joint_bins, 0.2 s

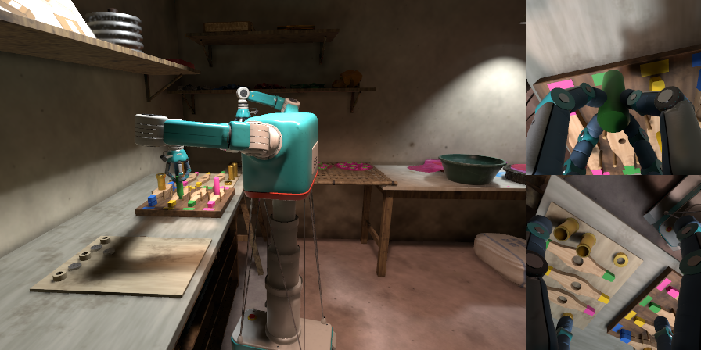R joints 44 102 -21 110 -69 105 119, 340 -470 311, 0 0 -100, 0 100 0, 126, tips 0 -73 123, 72 0 123, 0 72 123, -72 0 123. L joints 88 50 -76 110 -84 86 120, 414 142 176, -1 0 -100, 73 68 -1, 20, tips 0 17 121, 17 0 121, 0 -17 121, -17 0 121. Torso joints 474. Base. Camera -246 1202 499, 26 -93 -25, -96 -27 -1

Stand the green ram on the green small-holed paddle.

128 128 128 128 128 128 128 255 128 128 128 128 128 128 128 128 128 128 128 128 135 102 128 111 127 129 138 11 128 128 128 128 128 128 128 128 128 128 128 128 128 128 128 128
